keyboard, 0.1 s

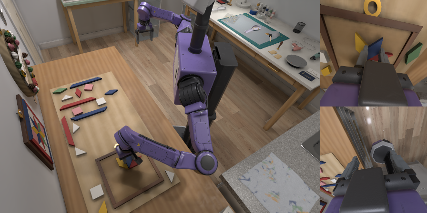R -57 746 1220, 0 100 0, 89 0 45, 94. L -90 891 393, 0 100 0, 87 0 49, 33. Base. Camera 934, 6 77 63, 100 -7 0

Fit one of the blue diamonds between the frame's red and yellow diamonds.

L> f1 z10
